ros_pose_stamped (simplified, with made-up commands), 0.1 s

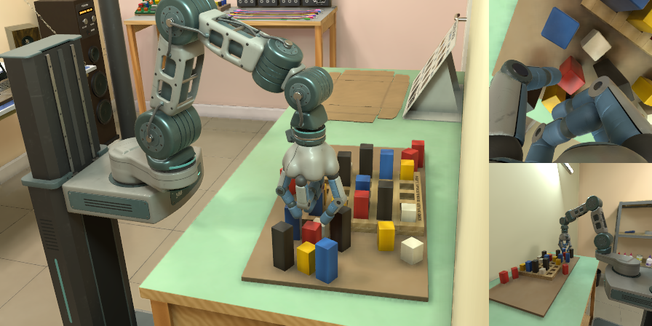R 549 -154 956, 0 0 -100, 99 -13 0, 38, tips 0 -29 158, -16 0 128, 0 29 158, 22 0 96. Base. Camera 803 -1115 1536, -34 84 -42, 94 35 -7
pose: {position: {x: 0.5489, y: -0.1541, z: 0.9561}, orientation: {x: -0.752, y: -0.659, z: 0.001, w: 0.002}}
gripper: {position: 0.0384}
thumb: {thumb_x: 0.0000, thumb_y: -0.0288, thumb_z: 0.1575}
index: {index_x: -0.0158, index_y: 0.0000, index_z: 0.1275}
middle: {middle_x: 0.0000, middle_y: 0.0286, middle_z: 0.1576}
ring: {ring_x: 0.0225, ring_y: 0.0000, ring_z: 0.0963}
base: {forward: 0.0000, left: 0.0000, turn_left: 0.000}

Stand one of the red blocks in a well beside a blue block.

pose: {position: {x: 0.5489, y: -0.1540, z: 0.9521}, orientation: {x: -0.752, y: -0.659, z: 0.001, w: 0.001}}
gripper: {position: 0.0385}
thumb: {thumb_x: 0.0000, thumb_y: -0.0295, thumb_z: 0.1576}
index: {index_x: -0.0190, index_y: 0.0000, index_z: 0.1249}
middle: {middle_x: 0.0000, middle_y: 0.0289, middle_z: 0.1577}
ring: {ring_x: 0.0234, ring_y: 0.0000, ring_z: 0.0986}
